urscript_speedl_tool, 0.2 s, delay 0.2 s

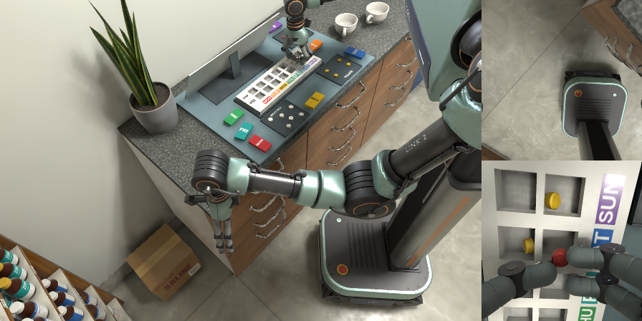R 102 862 1022, 5 100 -3, 80 -5 -60, 6, tips 0 -12 129, 12 12 130, -12 10 129. L -132 794 363, 0 100 0, 9 0 100, 126, tips 0 75 145, 12 -74 147, -12 -74 147. Base. Camera 918, -11 82 56, 99 13 0

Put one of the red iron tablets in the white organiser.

speedl(in_tool([0.002, 0.001, 0.007, 0.00, 0.00, 0.00]), a=5) # right
rq_move(248) # right
set_thumb([0.000, 0.000, 0.000]) # right
set_index([0.000, 0.000, 0.000]) # right
set_middle([0.000, 0.000, 0.000]) # right
speedl(in_tool([0.000, 0.000, 0.000, 0.00, 0.00, 0.00]), a=5) # left
rq_move(0) # left
set_thumb([0.000, 0.000, 0.000]) # left
set_index([0.000, 0.000, 0.000]) # left
set_middle([0.000, 0.000, 0.000]) # left
set_base([0.000, 0.000, 0.00])
